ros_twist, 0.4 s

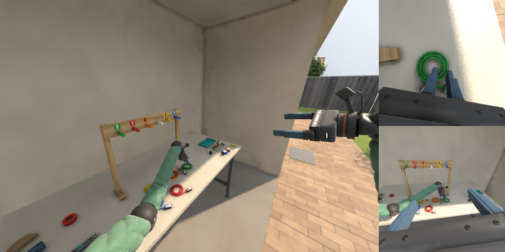R 606 -273 1396, 68 70 -22, 73 -63 27, 110. L 1080 129 882, 34 -33 -88, -81 -58 -10, 19. Camera 158 6 1535, 94 10 -33, 11 -99 0

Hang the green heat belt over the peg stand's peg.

right_twist: {linear: {x: 0.000, y: 0.001, z: 0.002}, angular: {x: 0.00, y: 0.00, z: 0.00}}
right_gripper: {position: 0.110}
left_twist: {linear: {x: 0.010, y: -0.021, z: -0.060}, angular: {x: -0.01, y: 0.00, z: 0.08}}
left_gripper: {position: 0.019}
